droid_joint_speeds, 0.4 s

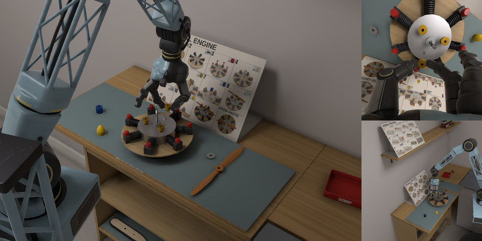R joints 40 25 27 116 -11 43 -99, 598 -157 1047, 0 7 -100, -2 100 7, 17, tips 0 -21 176, 30 95 176, 0 20 178, -30 95 176. Torso joints 560. Base. Camera -526 -553 1844, 77 24 -59, 31 -95 1

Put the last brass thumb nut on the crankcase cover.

[0.11, 0.08, 0.19, 0.06, -0.22, -0.02, -0.75, 0.98, 0.000, 0.000, 0.000, 0.000, 0.000, 0.000, 0.000, 0.000, 0.000, 0.000, 0.000, 0.000, 0.000, 0.000, 0.000, 0.000]
